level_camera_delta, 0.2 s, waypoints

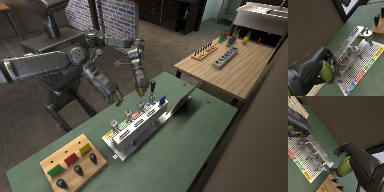R -128 455 448, 0 100 1, 93 0 -37, 50, tips 15 14 124, 24 79 125, 6 79 125, -10 40 66, -22 39 59. L -9 557 605, -1 100 0, -44 -1 90, 8, tips 18 -31 107, 18 -62 108, 6 -45 63, -10 -42 56, -22 -42 51. Base. Camera 1590, 2 69 73, 100 -3 0

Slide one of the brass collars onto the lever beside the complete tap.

R500500500500500500499t500500500m500500500r500500500l500500500 L513510490499497499492t500496497i501507497m500500500r500501501l500500500 B500500500
